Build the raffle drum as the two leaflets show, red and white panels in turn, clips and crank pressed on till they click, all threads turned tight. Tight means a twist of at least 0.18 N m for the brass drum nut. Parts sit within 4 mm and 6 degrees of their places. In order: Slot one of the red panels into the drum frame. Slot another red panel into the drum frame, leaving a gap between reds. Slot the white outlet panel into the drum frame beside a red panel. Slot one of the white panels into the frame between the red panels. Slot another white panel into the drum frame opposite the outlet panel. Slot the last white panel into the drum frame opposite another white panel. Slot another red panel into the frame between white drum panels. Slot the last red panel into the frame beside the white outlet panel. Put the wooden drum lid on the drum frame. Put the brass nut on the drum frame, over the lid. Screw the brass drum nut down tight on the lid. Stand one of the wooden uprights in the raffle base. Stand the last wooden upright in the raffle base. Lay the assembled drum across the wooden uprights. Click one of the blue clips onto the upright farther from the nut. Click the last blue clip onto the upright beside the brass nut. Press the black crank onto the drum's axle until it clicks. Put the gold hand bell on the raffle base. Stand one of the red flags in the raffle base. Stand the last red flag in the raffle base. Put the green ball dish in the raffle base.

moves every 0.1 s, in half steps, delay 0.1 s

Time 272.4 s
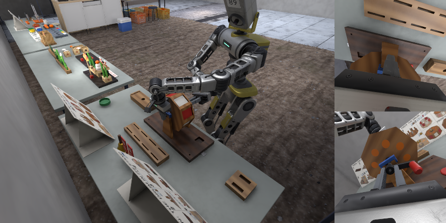C539 R530655464423499436442541570023e549647567 L494657433514598511436500577000e558600433

R498502500457500463500
R498502500457500463500e515514504
R498502500457500463500
R498502498460500466500
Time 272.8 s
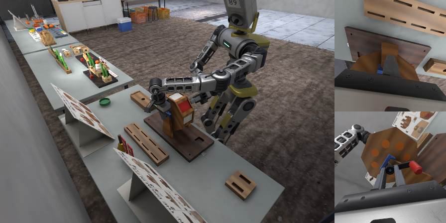C539 R530655464423499436457575551023e553651568 L494657433514598511436500577000e558600433

R498502500469500473500
R498502500480500481500
hold
R498502500497502496500
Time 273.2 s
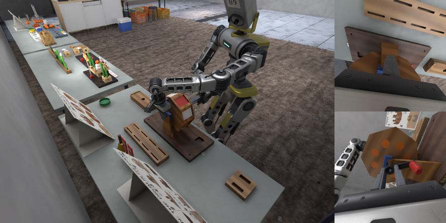C539 R530654464423500436474591532023e556653569 L494657433514598511436500577000e558600433

hold
hold
R498502500500500498519 L493476497500502500500
Re494494499 L488458490
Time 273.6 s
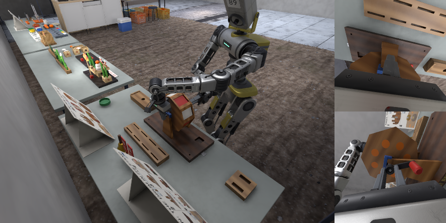C539 R530654464423500437475592531023e556654569 L494657433514598511436500577000e558600433

Re474480492 L490466492500502502500
Re459464487
Re454454482 L500500498
Re455450477
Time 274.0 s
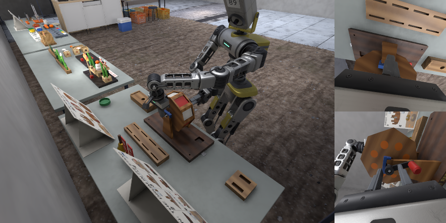C539 R530655464423500437475592531042e551650568 L492651432513598511437500578000e556597435

Re459448475
Re465448474
R502500502e471450475 L500492498498500500500
R514500512e484472489 L500458488497504505500
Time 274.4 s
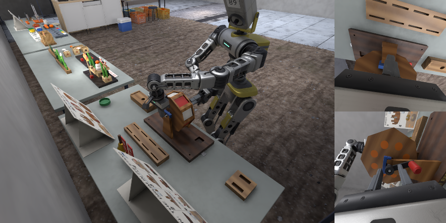C539 R530655464423500437475592531042e541636561 L492651432513598511437500578000e556597435

R531498525e495496505 L504420477495508509500
R541498536497500494500 L524398474494512511500
R543496539494502487500 L544398474492514512500
R533492541485504472500 L559408476492514510500
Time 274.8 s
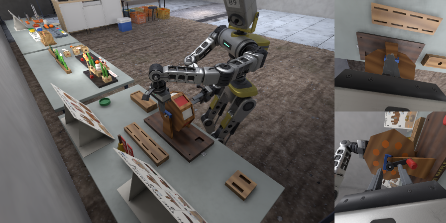C539 R535655469423501436477593530042e540636563 L494637428508599507441499581000e561591430

R521488541476504457500 L564420481493512509500
R507488543469506449500 L553444489495508507500
R499486543466510445500e502520546 L535466494497506505500
R495486543466514443500e506520546 L518486497
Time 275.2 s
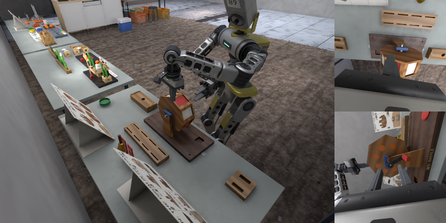C539 R540652478423514438505599515042e541641571 L506620424501600501448500586000e574586419

R493488544468516443500e512526547
R492490546468518443500e516528544
R490488546468522443500e519526539
R490488546470524444500
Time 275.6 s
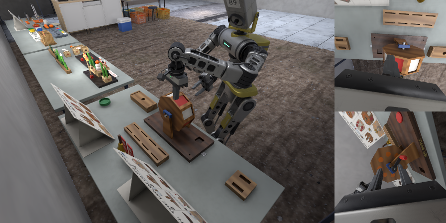C539 R539650488426532441547587489042e543646581 L509618424501600500450500586000e577586417

R490488546470526446500
R490490546472530446500
R488490547473532448500
R488490547475536448500 L500500500
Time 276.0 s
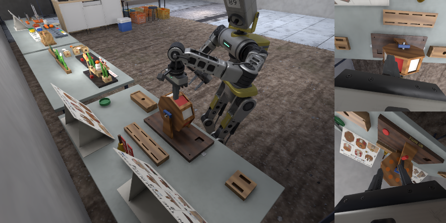C539 R537647498433550446573556461042e549652587 L509618424501600500450500586000e577586417

R488490547475538450500
R490488546477540451500e524516486
R489490544480542453500e513508483
R490490538483538460500e511506480
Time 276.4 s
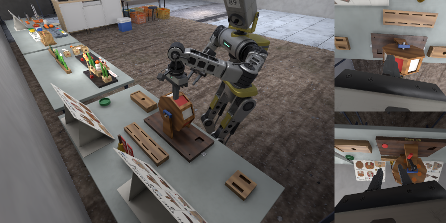C539 R534645508441566453572517433042e556657587 L509618424501600500450500586000e577586417

R491492532486532468500
R493492528489530471500e463476508
R491492532488534468500e399428550
R487492543490542463500e390406566
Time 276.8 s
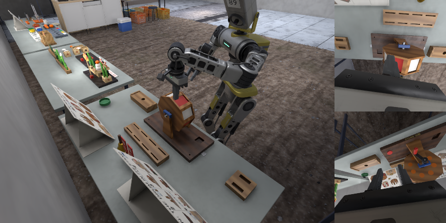C539 R532643515449576459554491416042e555656585 L509618424501600500450500586000e577586417

R486490549489548459500e419412559
R488488549489552459500e444426550
R488488549491556461500e459436544
R488488547493558461500e469444542
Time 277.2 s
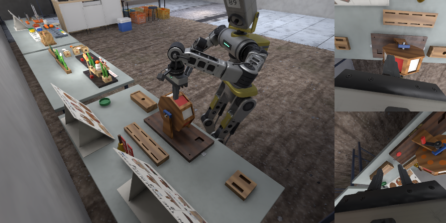C539 R529641525460586468517473405042e536638597 L509618424501600500450500586000e577586417

R488488547494558463500e477446541
R488488547496558464500e482450540
R486488549499560468500e488452537
R488488549503562469500e490452536
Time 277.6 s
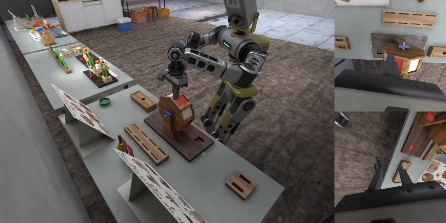C539 R526638535474594479469471410042e530626606 L509618424501600500450500586000e577586417

R488488549505562471500e490444538
R488486547505562473500e493436542
R489486544508562474500e495432541
R489488542508558478500e498432537 Le502494498
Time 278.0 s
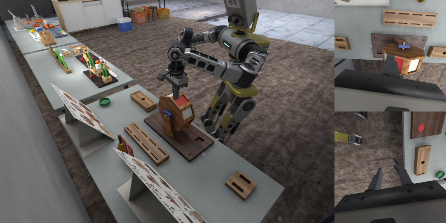C539 R524635546488599491427485434042e528614614 L509618424501600500450500586000e577586417

R492490534509548482500e503446528
R494492523506532489500e503456518
R498498511503518495500e502472514
R499500504502506498500
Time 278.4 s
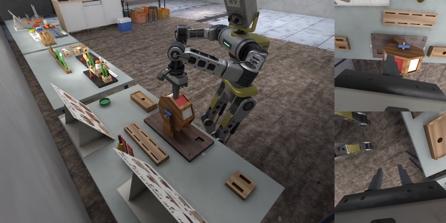C539 R522633553500600500407500463042e529602621 L509618424501600500450500586000e577584417

hold
R500500500500500500500
hold
hold
B504500498
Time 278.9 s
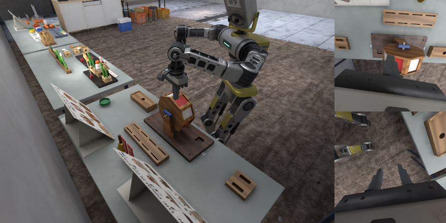C539 R522633553501600500406501466042e529601621 L509618424501600500450500586000e577585417

B515500492
B530500484
B544499476
L494504501 B554498471
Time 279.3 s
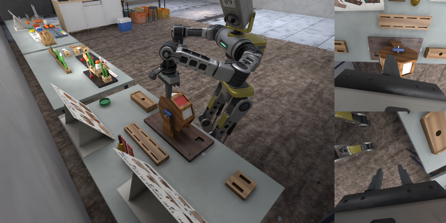C539 R514633555500600500405500469042e525601622 L497618426500600500452500588000e568585417

B559498469
L498500502 B558499469
B553499472
B544499476
